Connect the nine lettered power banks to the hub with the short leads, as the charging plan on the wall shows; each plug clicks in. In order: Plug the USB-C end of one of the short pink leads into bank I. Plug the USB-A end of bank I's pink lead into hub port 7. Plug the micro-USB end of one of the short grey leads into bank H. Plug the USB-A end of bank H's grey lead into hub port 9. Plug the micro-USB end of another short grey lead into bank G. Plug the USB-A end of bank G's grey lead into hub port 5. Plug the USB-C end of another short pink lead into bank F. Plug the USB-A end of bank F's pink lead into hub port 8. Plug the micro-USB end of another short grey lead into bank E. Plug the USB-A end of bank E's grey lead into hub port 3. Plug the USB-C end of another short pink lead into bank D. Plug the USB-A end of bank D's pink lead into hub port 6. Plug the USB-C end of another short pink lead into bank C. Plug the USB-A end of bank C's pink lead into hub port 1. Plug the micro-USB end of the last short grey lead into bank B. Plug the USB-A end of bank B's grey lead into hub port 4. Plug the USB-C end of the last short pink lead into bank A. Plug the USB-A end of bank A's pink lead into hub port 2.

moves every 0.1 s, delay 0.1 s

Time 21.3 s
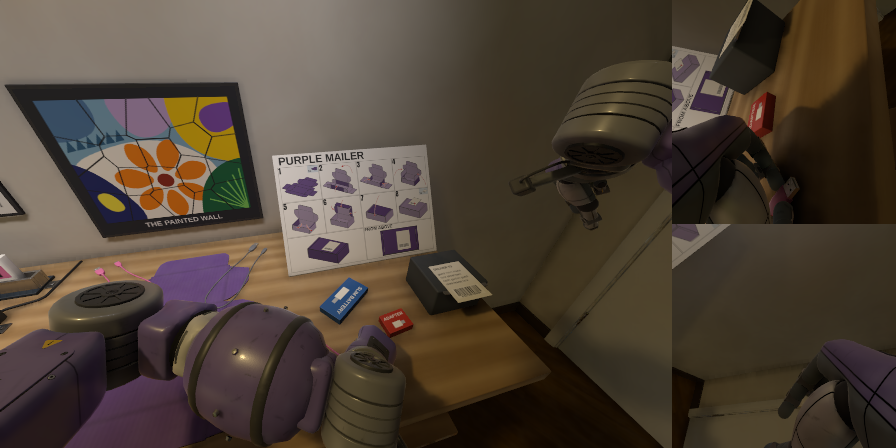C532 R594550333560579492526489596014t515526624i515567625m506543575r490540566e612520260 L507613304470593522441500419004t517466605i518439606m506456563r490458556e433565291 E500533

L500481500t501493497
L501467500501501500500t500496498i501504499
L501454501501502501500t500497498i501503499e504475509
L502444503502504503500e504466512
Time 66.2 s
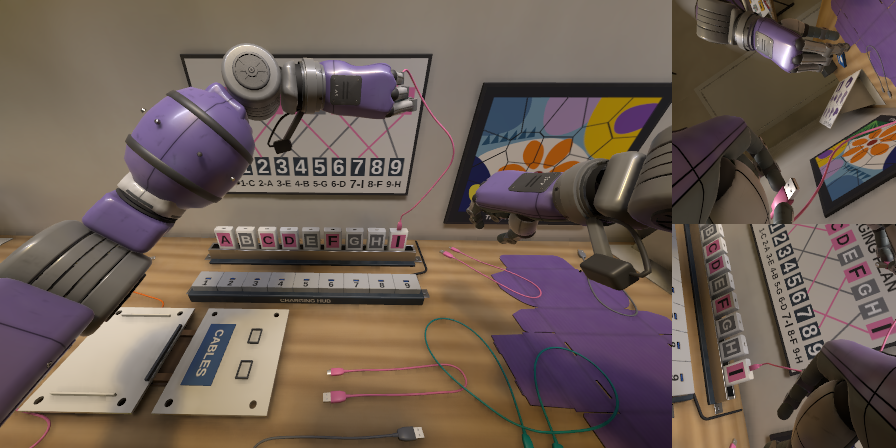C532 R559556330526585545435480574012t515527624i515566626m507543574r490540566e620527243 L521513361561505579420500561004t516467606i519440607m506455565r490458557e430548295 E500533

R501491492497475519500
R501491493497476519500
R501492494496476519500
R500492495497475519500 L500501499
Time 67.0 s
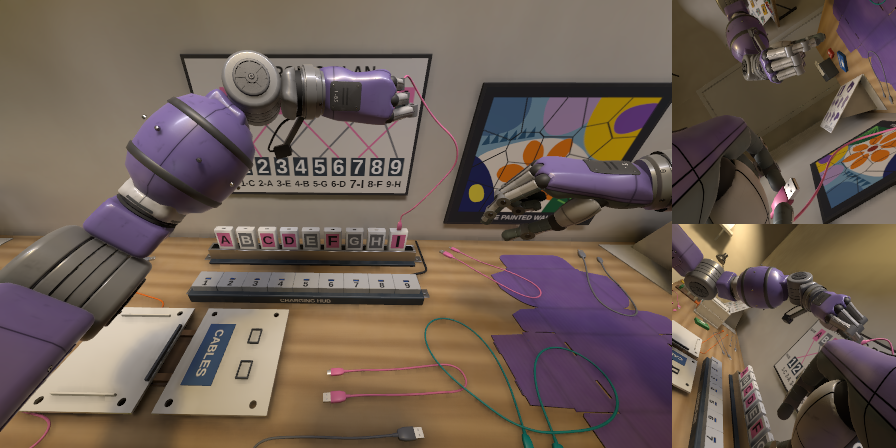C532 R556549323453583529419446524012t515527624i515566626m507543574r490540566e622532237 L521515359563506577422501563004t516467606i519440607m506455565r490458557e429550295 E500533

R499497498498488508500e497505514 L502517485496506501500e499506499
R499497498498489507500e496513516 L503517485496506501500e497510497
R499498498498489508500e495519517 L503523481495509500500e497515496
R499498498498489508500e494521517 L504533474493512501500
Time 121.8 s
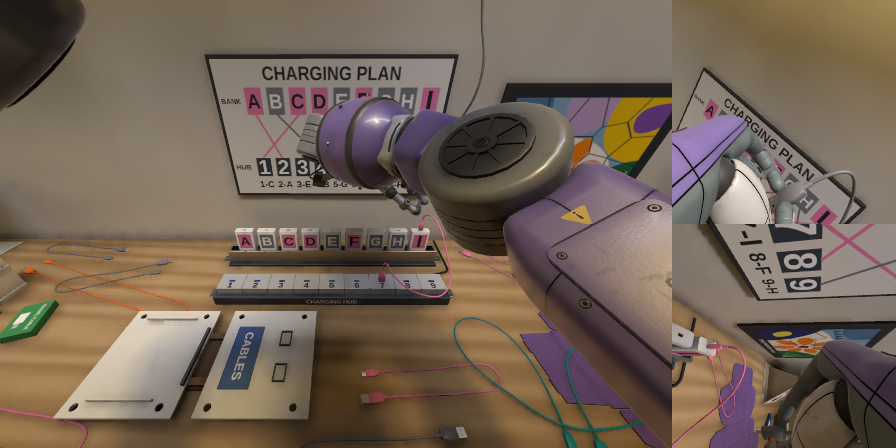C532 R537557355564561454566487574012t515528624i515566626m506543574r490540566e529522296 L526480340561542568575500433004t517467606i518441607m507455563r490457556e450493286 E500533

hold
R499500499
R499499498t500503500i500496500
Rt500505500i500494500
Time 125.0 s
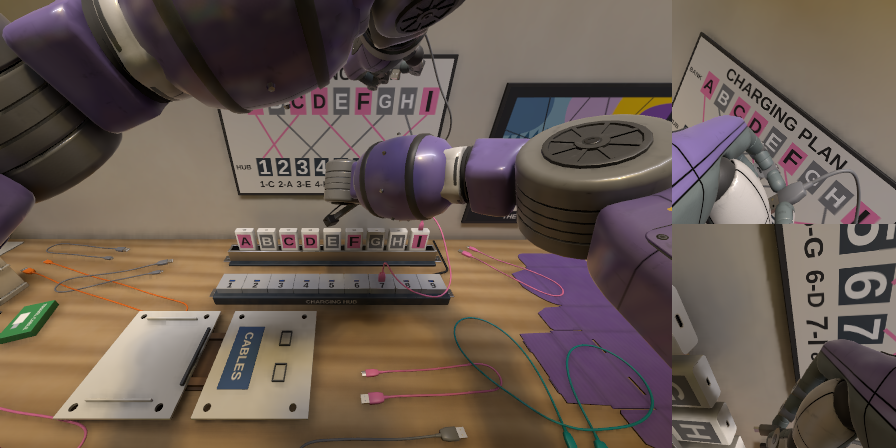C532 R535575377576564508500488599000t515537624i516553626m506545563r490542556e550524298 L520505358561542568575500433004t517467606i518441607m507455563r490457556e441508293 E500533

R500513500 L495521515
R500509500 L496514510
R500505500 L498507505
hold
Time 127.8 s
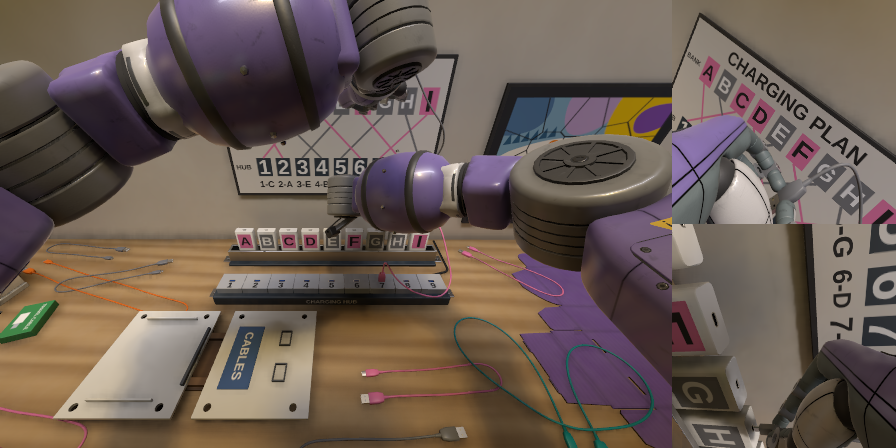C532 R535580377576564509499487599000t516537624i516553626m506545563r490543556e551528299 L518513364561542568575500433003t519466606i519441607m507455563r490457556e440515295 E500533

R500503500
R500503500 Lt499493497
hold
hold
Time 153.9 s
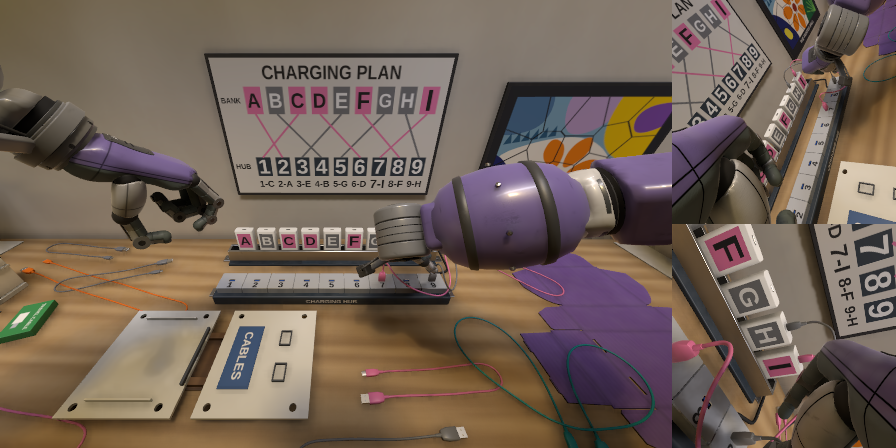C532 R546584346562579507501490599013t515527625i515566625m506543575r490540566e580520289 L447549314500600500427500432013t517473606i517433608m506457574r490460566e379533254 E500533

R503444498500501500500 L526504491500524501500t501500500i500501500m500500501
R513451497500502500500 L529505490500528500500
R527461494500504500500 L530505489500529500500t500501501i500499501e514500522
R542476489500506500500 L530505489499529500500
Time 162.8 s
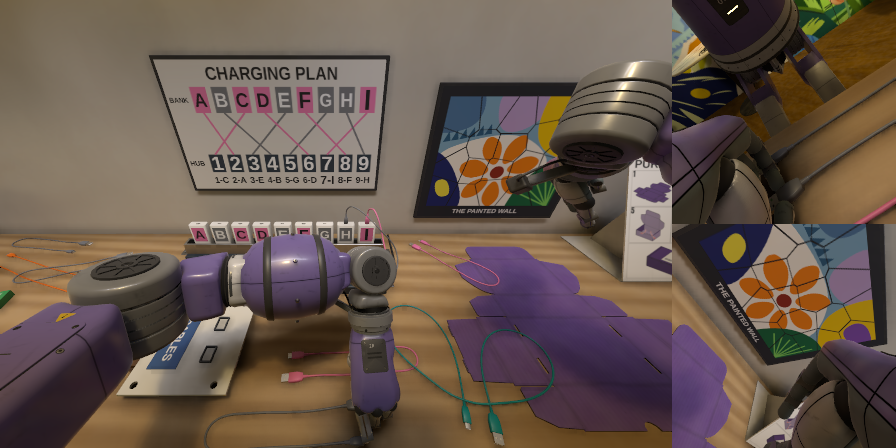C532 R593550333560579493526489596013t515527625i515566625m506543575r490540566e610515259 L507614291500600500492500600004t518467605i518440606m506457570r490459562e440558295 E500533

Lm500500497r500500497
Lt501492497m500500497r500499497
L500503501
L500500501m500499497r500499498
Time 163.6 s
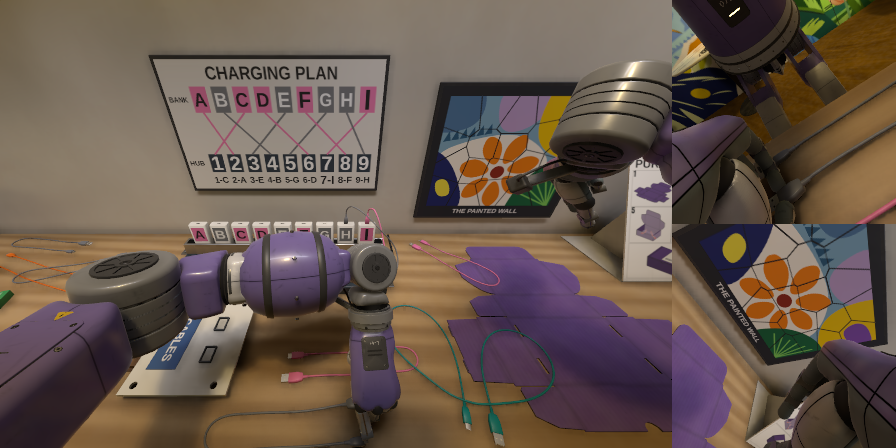C532 R593550333560579493526489596013t515527625i515566625m506543575r490540566e610515259 L507612291500600500492500600004t518466606i518440607m506456563r490458556e440557295 E500533

L501452502500496501500e498474505
L503447506499489504500e499470505
L504450509498482506500e500471504
L506452512497476507500e501473503
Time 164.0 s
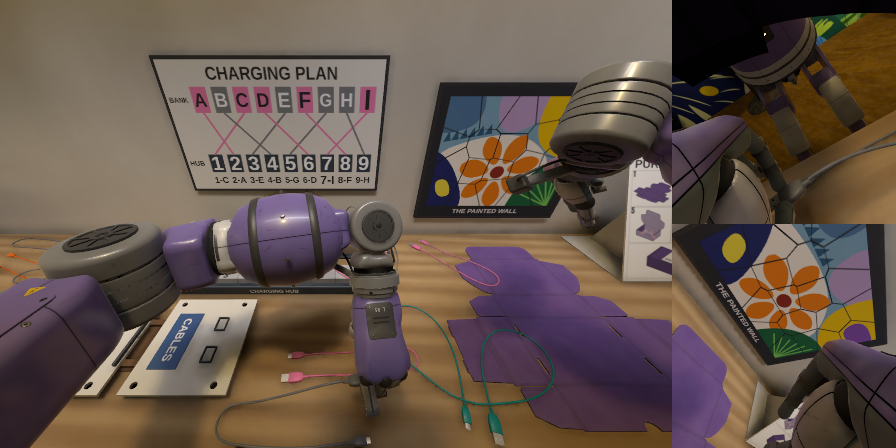C532 R593550333560579493526489596013t515527625i515566625m506543575r490540566e610515259 L507596292499600500488500599004t518466606i519440608m506455563r490457556e439547297 E500533

L506454514497473508500e499474501
L507455515496472509500e501474500
L507456515495472508500e502474500
L506456515495473507500e501473499
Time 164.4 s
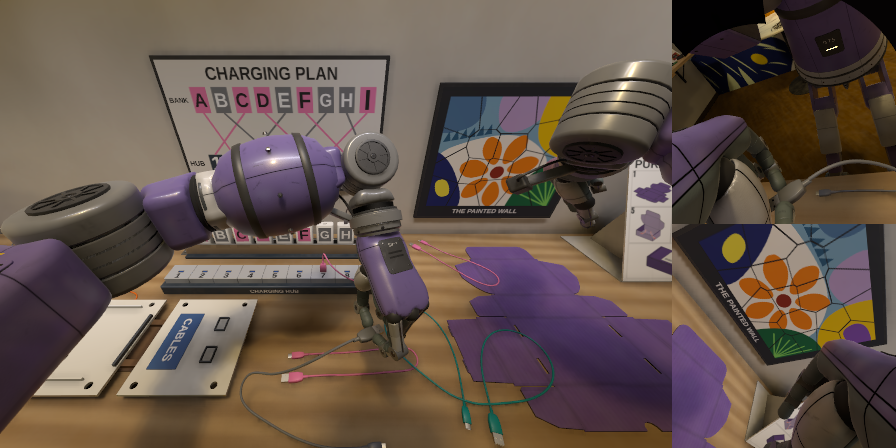C532 R593550333560579493526489596013t515527625i515566625m506543575r490540566e610515259 L509576297489599494455501589004t518466606i519440608m506455563r490457556e440536298 E500533

L505455515494473507500
L505454515493472506500
L506456515493472505500
L505455516493472504500e498475495
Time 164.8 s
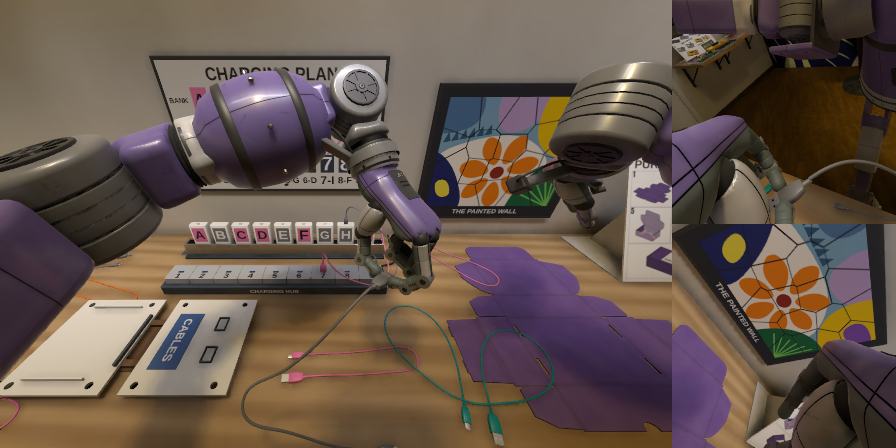C532 R593550333560579493526489596013t515527625i515566625m506543575r490540566e610515259 L512555303484596478421501561004t518466606i519440608m506455563r490457556e440526297 E500533

L505456515492472504500e498475494
L504456515491472503500e498477494
L504454516491472502500e498477493
L504455516491472501500
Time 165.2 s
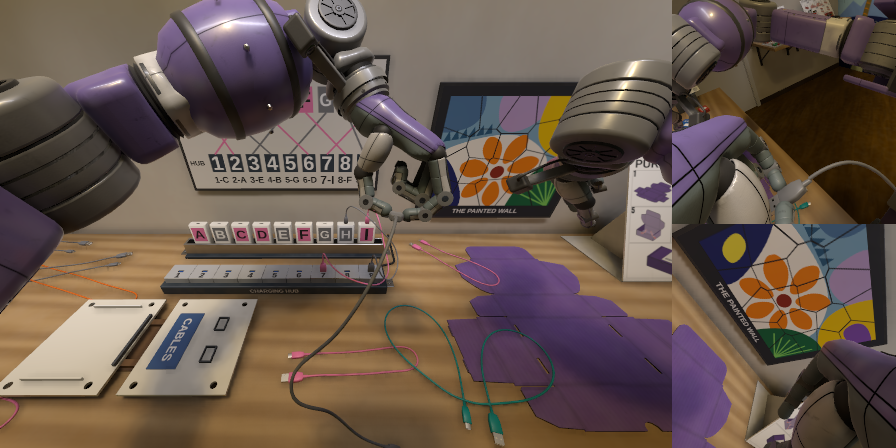C532 R593549333560579493526489596013t515527625i515566625m506543575r490540566e610515259 L514536309491592462403501526004t518466606i519440608m506455563r490457556e440516295 E500533

L504456515491472501500
L503459514492472500500
L503462513492472499500e492488494
L502470513492472497500e485493494
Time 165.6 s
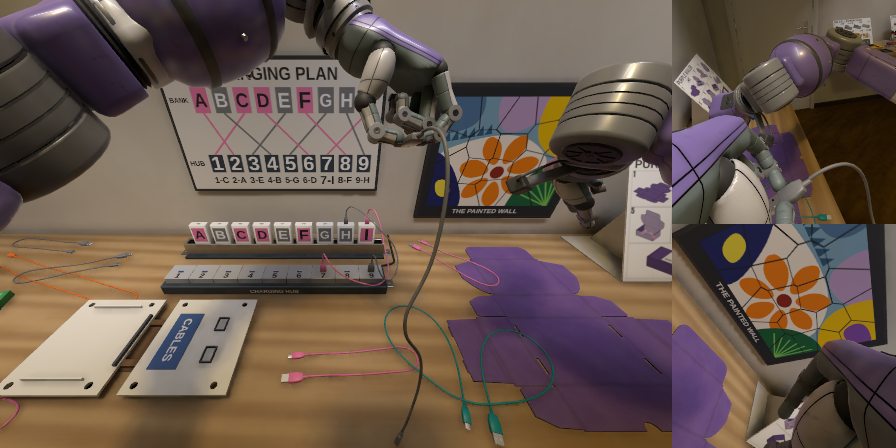C532 R593550333560579493526489596013t515527625i515566625m506543575r490540566e610515259 L516518315507586450401500486004t518466606i519440608m506455563r490457556e439507292 E500533

L502479512493472497500e480493493
L501485512493471497500e476492491
L502485510494471496500e475490489
L502486510494472495500e477490488
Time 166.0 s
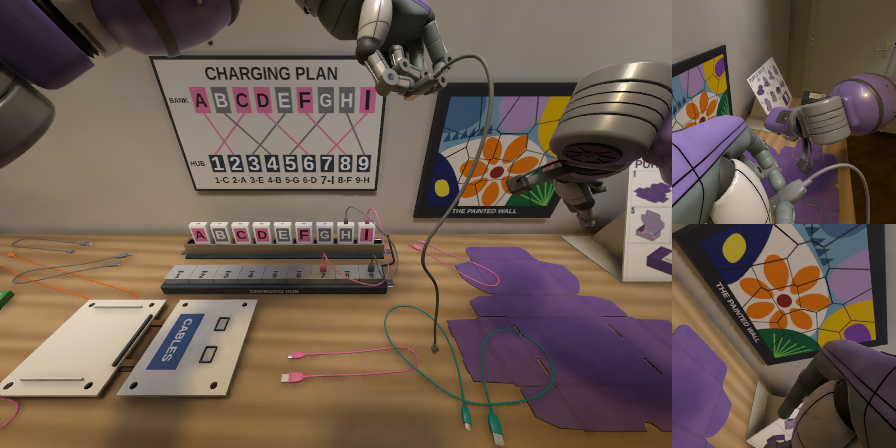C532 R593550333560579493526489596013t515527625i515566625m506543575r490540566e610515259 L518508320531580449415500448004t518466606i519440608m506455563r490457556e432504289 E500533

L502485510495472494500e478493489
L502486510495471494500
L502486509496471493500
L502486508496471493500e486489487
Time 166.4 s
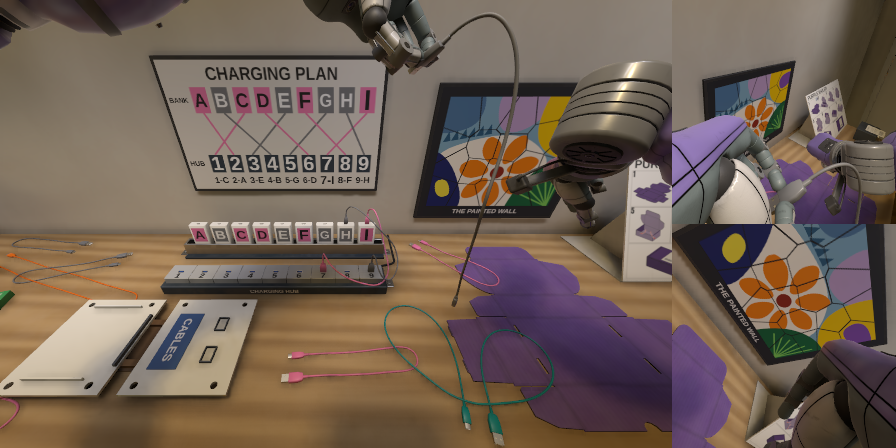C532 R593550333560579493526489596013t515527625i515566625m506543575r490540566e610515259 L520502325556573461442500418004t518466606i519440608m506455563r490457556e423500285 E500533

L503486508497471493500e491493491
L503486508498472493500e496495495
L504486508499471492500e501493496
L504486508499471492500e506496500
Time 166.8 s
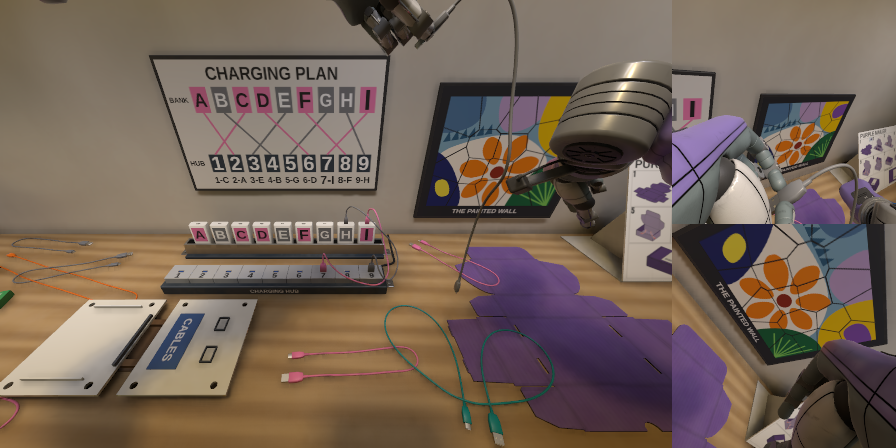C532 R593550333560579493526489596013t515527625i515566625m506543575r490540566e610515259 L521496329574566484479501402004t518466606i519440608m506455563r490457556e419496281 E500533

L505486508500471492500e513497504
L505485508501471492500e519498507
L506486508502471493500e527498509
L506487508502471493500e533500511
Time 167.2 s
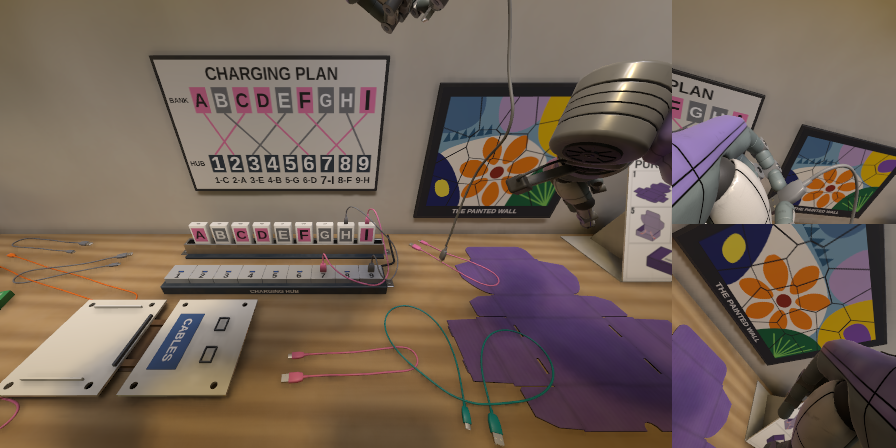C532 R593550333560579493526489596013t515527625i515566625m506543575r490540566e610515259 L523489333581557516519501402004t518466606i519440608m506455563r490457556e424495282 E500533

L506487508503471493500e538499510
L507487508503471493500e541493504
L507488508503472494500e541486496
L505491506503478496500e533485493
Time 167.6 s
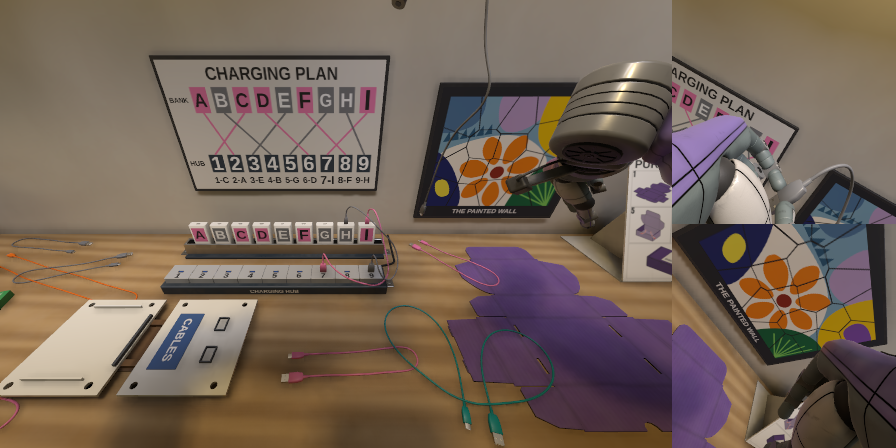C532 R593550333560579493526489596013t515527625i515566625m506543575r490540566e610515259 L525484337574549546552501415004t518466606i519440608m506455563r490457556e438494285 E500533

L503494504503484497500
L501497503502491498500
hold
hold
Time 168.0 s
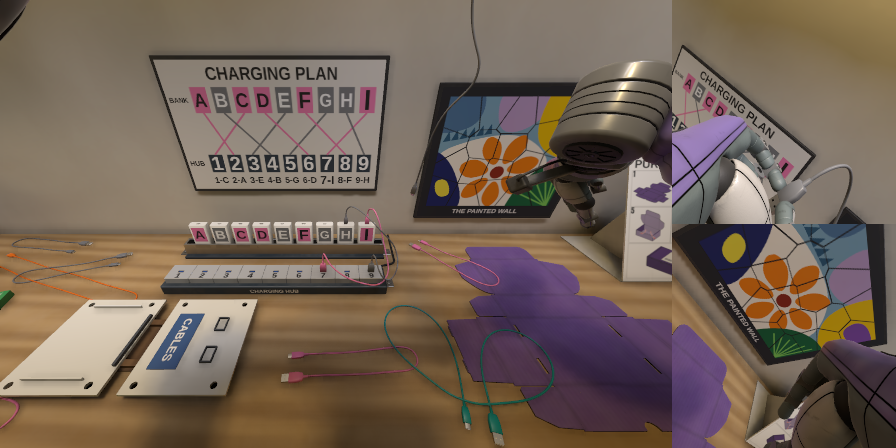C532 R593550333560579493526489596013t515527625i515566625m506543575r490540566e610515259 L526480340561542568574500433004t518466606i519440608m506455563r490457556e448489283 E500533

hold
hold
hold
hold
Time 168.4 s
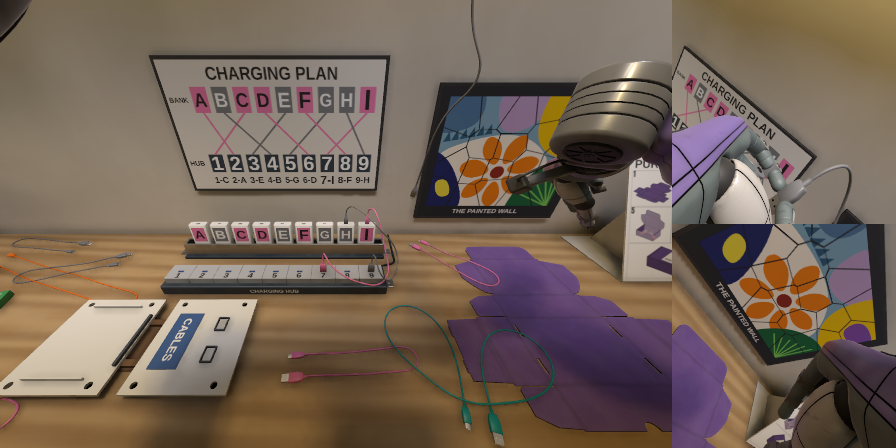C532 R593550333560579493526489596013t515527625i515566625m506543575r490540566e610515259 L526480341560542568575500434004t518466606i519440608m506455563r490457556e449489283 E500533

Lt502492497i501509495
hold
hold
hold
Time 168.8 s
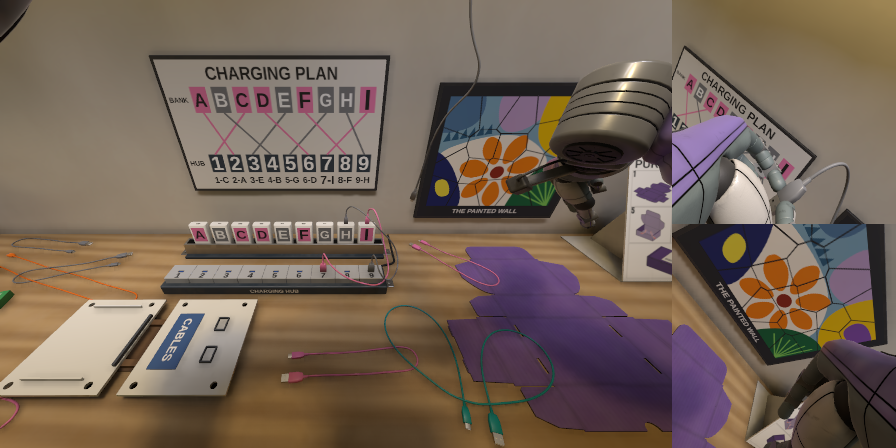C532 R593550333560579493526489596013t515527625i515566625m506543575r490540566e610515259 L527480340560542568575500434004t518467606i518441607m506455563r490457556e449489283 E500533

hold
hold
hold
hold
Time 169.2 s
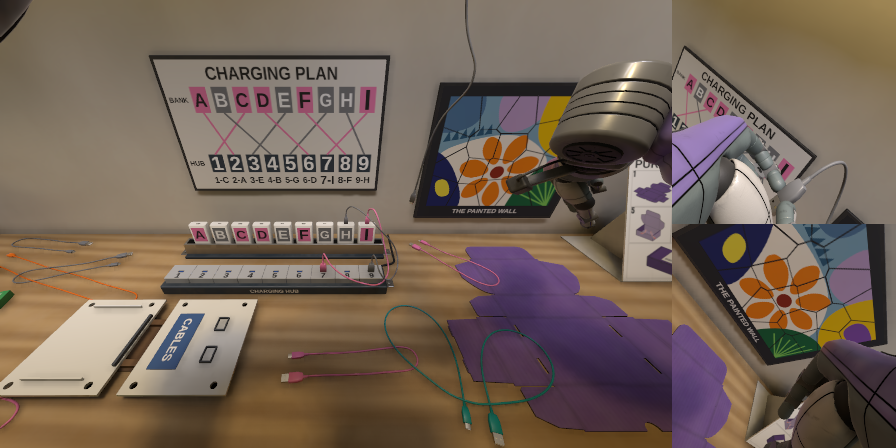C532 R593550333560579493526489596013t515527625i515566625m506543575r490540566e610515259 L527480340560542568575500433004t519467606i518441607m506455563r490457556e449489283 E500533

hold
hold
hold
hold
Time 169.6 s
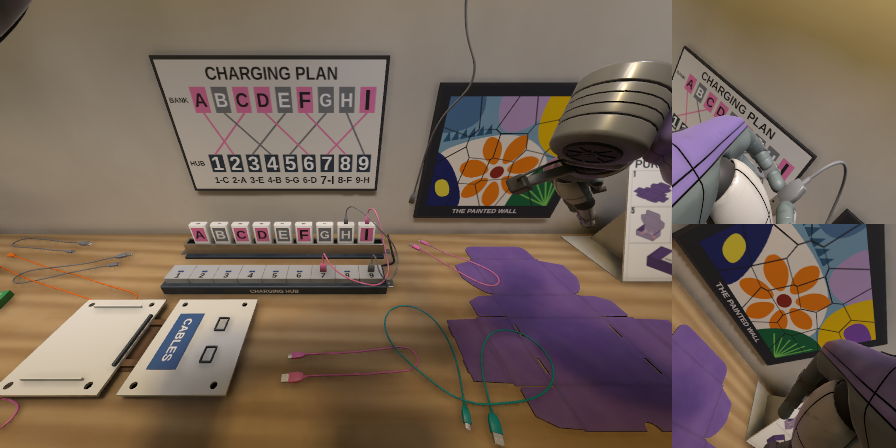C532 R593550333560579493526489596013t515527625i515566625m506543575r490540566e610515259 L527480340560542568575500433004t519467606i518441607m506455563r490457556e449489283 E500533

hold
B500501500
B501505500
B502511500
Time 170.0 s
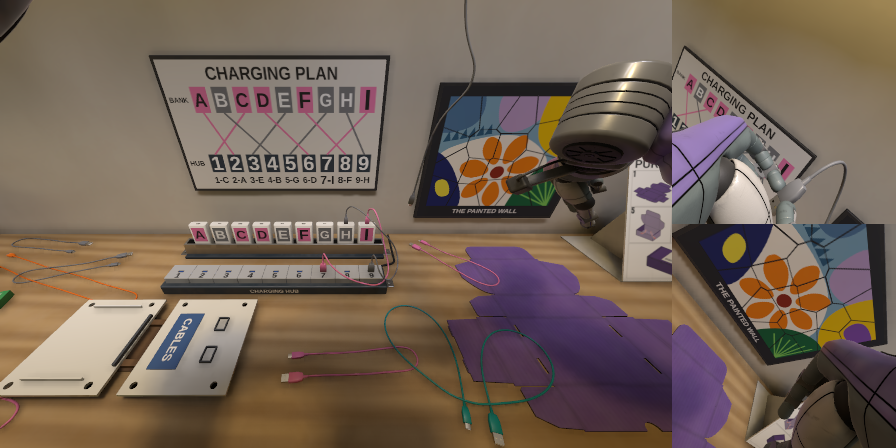C532 R593550333560579493526489596013t515527625i515566625m506543575r490540566e610515259 L527480340560542568575500433004t519467606i518441607m506455563r490457556e448489283 E500533

L499500500 B503518500
B504523500
B505528500
B506531501
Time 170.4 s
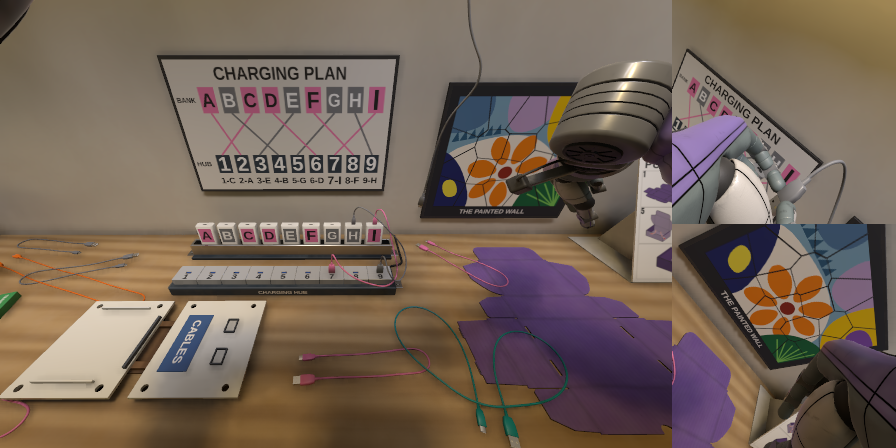C532 R593550333560579493526489596013t515527625i515566625m506543575r490540566e610515259 L527480340560542568575500434004t519467606i518441607m506455563r490457556e449489283 E500533

B507534501
Lt500491496 B507537500
B507538500
B506537500
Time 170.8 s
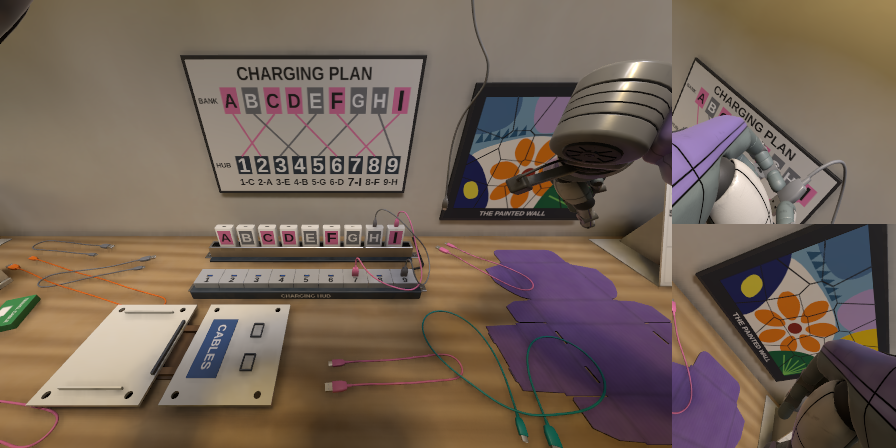C532 R593550333560579493526489596013t515527625i515566625m506543575r490540566e610515259 L527480340560542568575500434004t518467606i518441607m506455563r490457556e449489283 E500533

B506536501
B506534500
B506530500
B505526500
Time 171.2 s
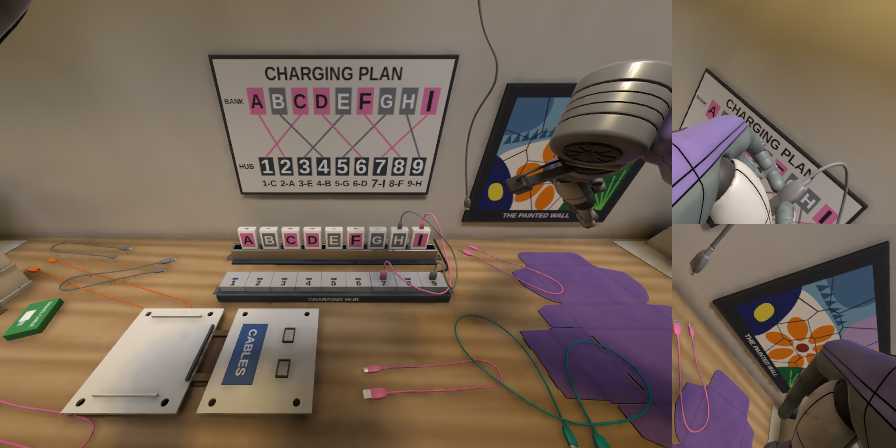C532 R593550333560579493526489596013t515527625i515566625m506543575r490540566e611515259 L527480340560542568575500433004t518467606i518441607m506455563r490457556e449489283 E500533

B504521501
B503515500
B502509500
hold
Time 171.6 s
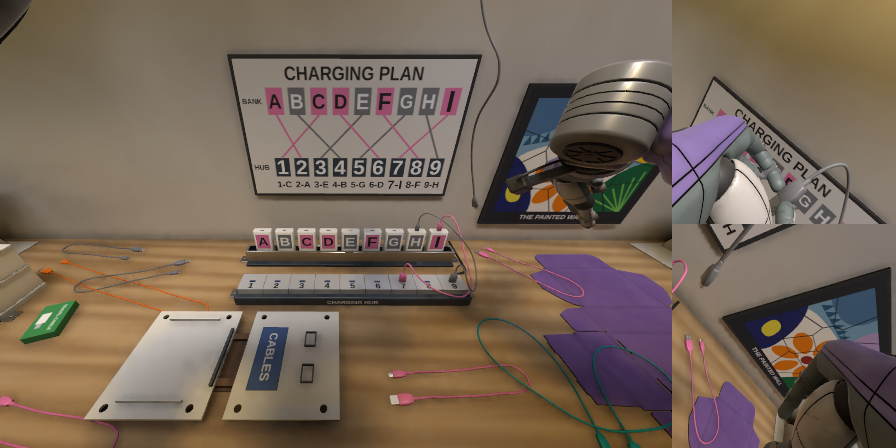C532 R593549333560579493526489596013t515527625i515566625m506543575r490540566e611515259 L527480340560542568575500433004t518467606i518441607m506455563r490457556e449489283 E500533

hold
hold
hold
hold
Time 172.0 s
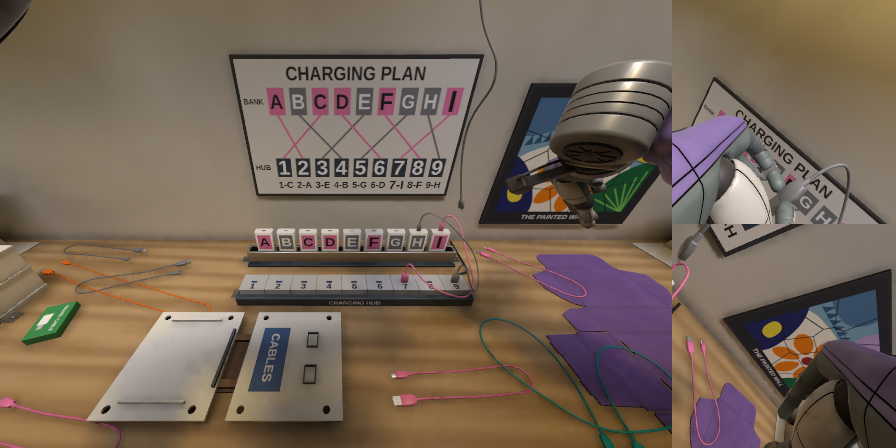C532 R593550333560579493526489596013t515527625i515566625m506543575r490540566e610515259 L527480340560542568575500433004t518467606i518441607m506455563r490457556e448489283 E500533

hold
hold
hold
hold
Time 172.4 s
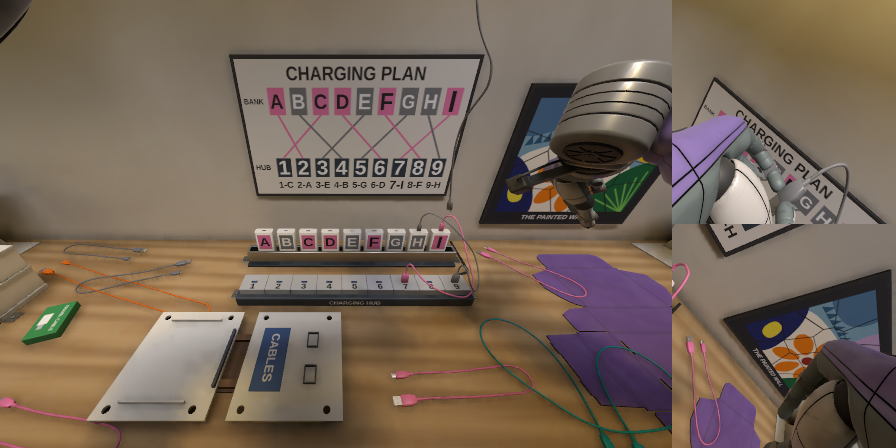C532 R593550333560579493526489596013t515527625i515566625m506543575r490540566e610515259 L527480340560542568575500433004t518467606i518441607m506455563r490457556e449489283 E500533

hold
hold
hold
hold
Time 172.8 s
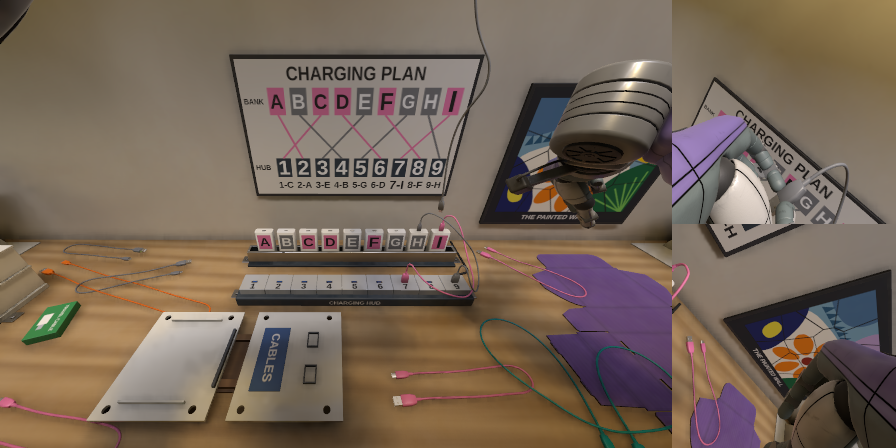C532 R593550333560579493526489596013t515527625i515566625m506543575r490540566e610515259 L527480340560542568575500433004t518467606i518441607m506455563r490457556e449489283 E500533

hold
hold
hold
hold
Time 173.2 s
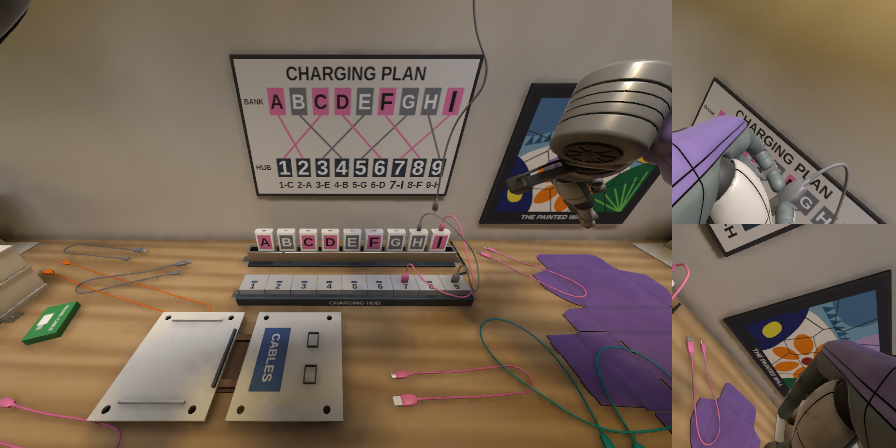C532 R593550333560579493526489596013t515527625i515566625m506543575r490540566e610515259 L527480340560542568575500433004t518467606i518441607m506455563r490457556e449489283 E500533

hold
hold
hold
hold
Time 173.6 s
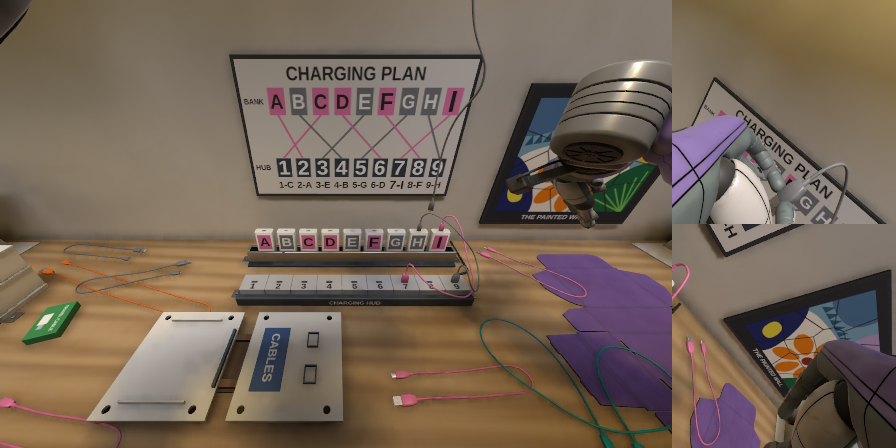C532 R593550333560579493526489596013t515527625i515566625m506543575r490540566e610515259 L527480340560542568575500433004t518467606i518441607m506455563r490457556e449489283 E500533

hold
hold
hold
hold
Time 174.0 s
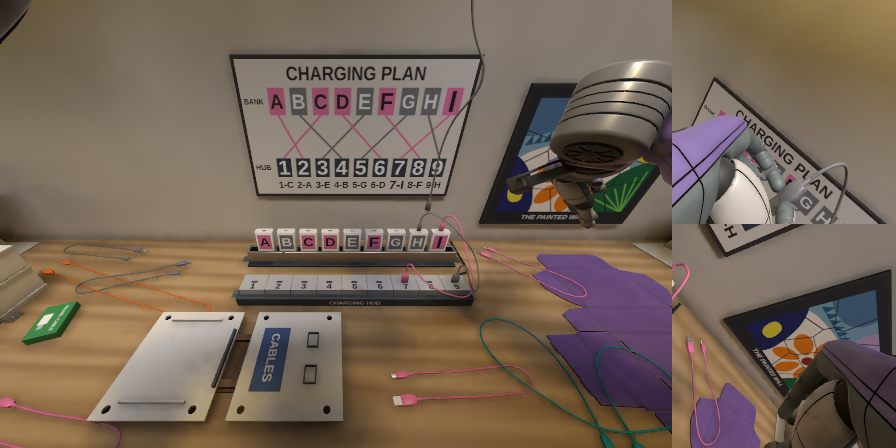C532 R593550333560579493526489596013t515527625i515566625m506543575r490540566e610515259 L527480340560542568575500433004t518467606i518441607m506455563r490457556e449489283 E500533

Lt500492496i502510494
hold
hold
hold
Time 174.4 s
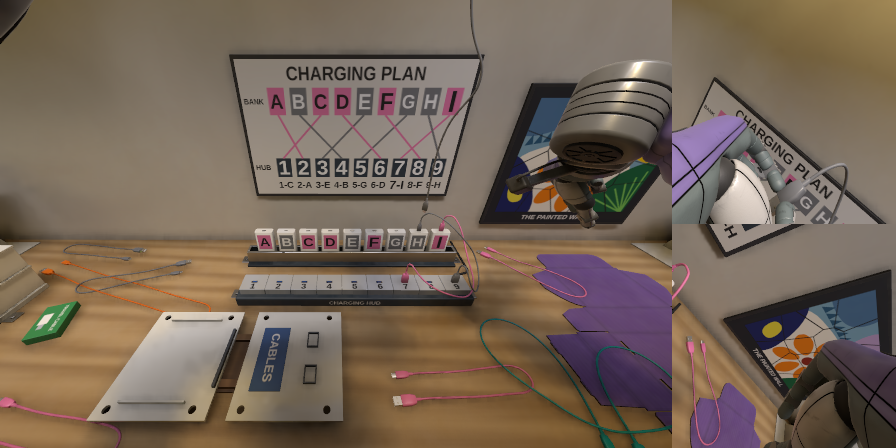C532 R593550333560579493526489596013t515527625i515566625m506543575r490540566e610515259 L527480340560542568575500433004t518467606i518441607m506455563r490457556e449489283 E500533

hold
hold
hold
hold
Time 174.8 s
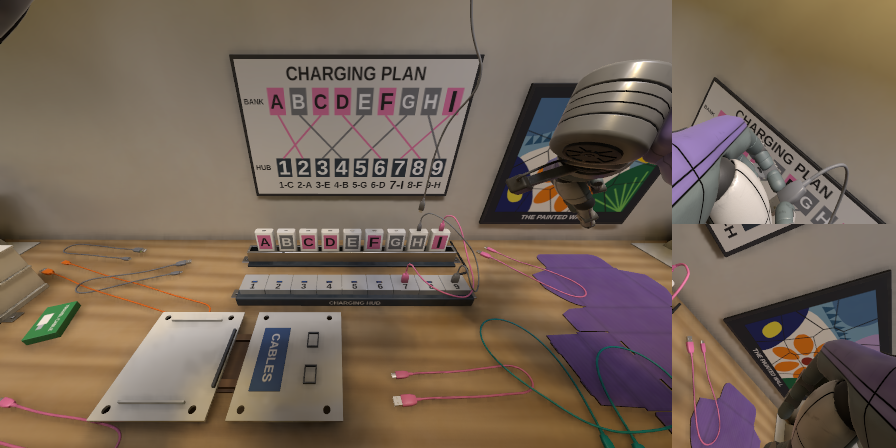C532 R593550333560579493526489596013t515527625i515566625m506543575r490540566e610515259 L527480340560542568575500433004t518467606i518441607m506455563r490457556e449489283 E500533

hold
hold
hold
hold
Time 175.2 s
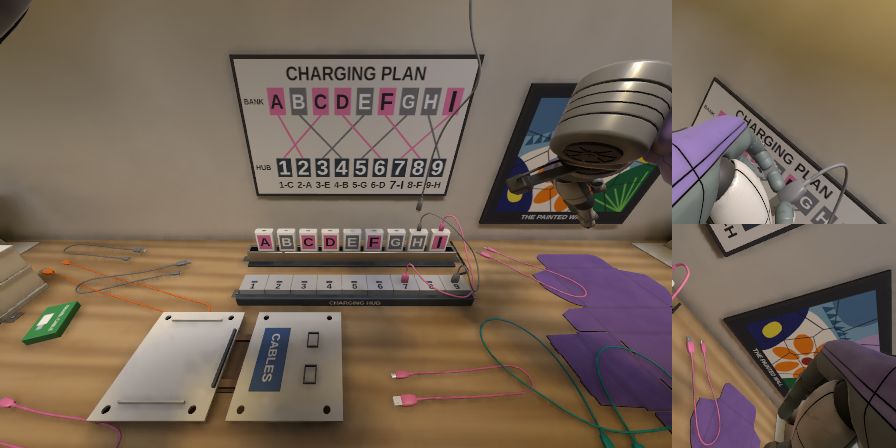C532 R593550333560579493526489596013t515527625i515566625m506543575r490540566e610515259 L527480340560542568575500433004t518467606i518441607m506455563r490457556e449489283 E500533

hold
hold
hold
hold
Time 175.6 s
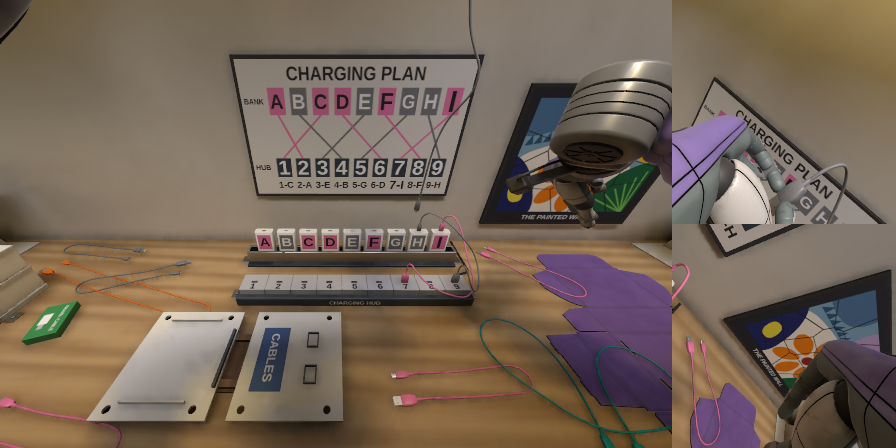C532 R593550333560579493526489596013t515527625i515566625m506543575r490540566e610515259 L527480340560542568575500433004t518467606i518441607m506455563r490457556e449489283 E500533

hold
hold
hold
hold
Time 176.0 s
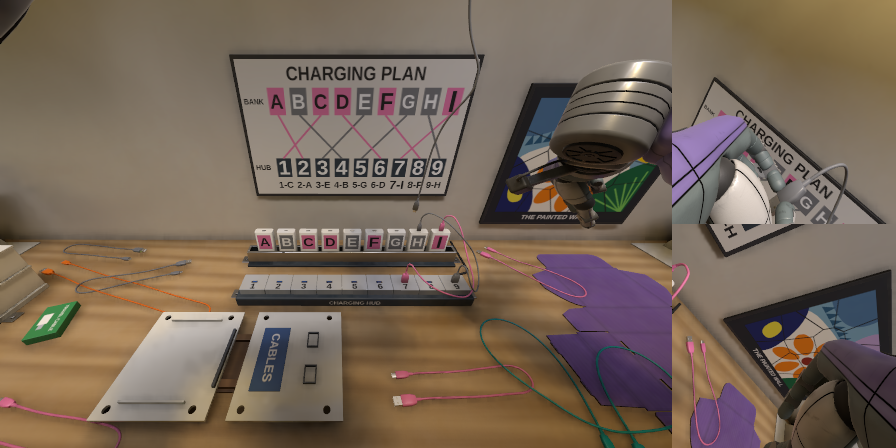C532 R593550333560579493526489596013t515527625i515566625m506543575r490540566e610515259 L527480340560542568575500433004t518467606i518441607m506455563r490457556e449489283 E500533

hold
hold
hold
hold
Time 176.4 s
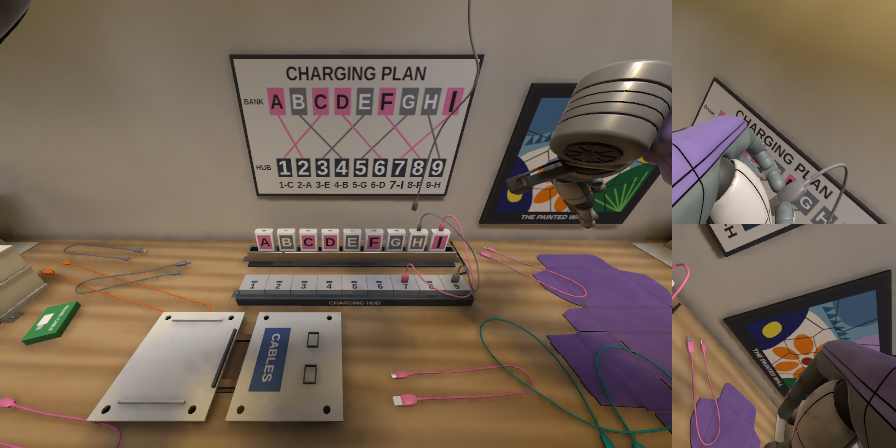C532 R593550333560579493526489596013t515527625i515566625m506543575r490540566e610515259 L527480340560542568575500433004t518467606i518441607m506455563r490457556e449489283 E500533

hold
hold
R489499500499501499500
R476498500499503497500
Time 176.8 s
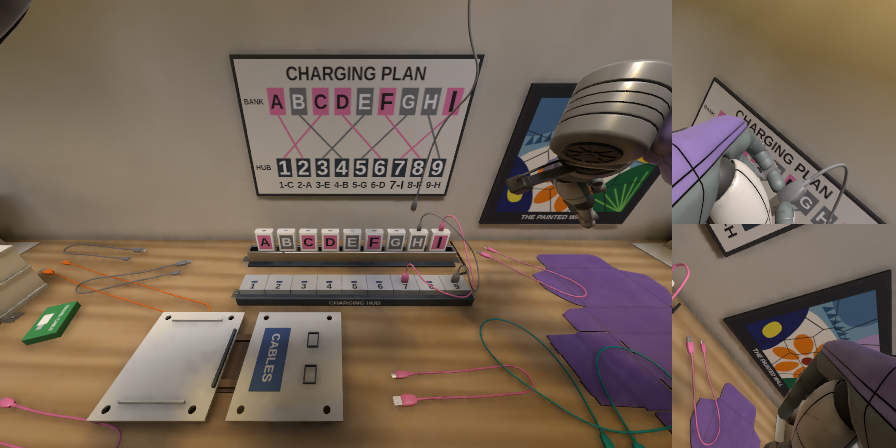C532 R593550333560579493526489596013t515527625i515566625m506543575r490540566e610515259 L527480340560542568575500433004t518467606i518441607m506455563r490457556e449489283 E500533

R458496501498506495500
R445494501497508494500e456479542
R436493501496508494500e445478545
R435493500496508494500e436472538
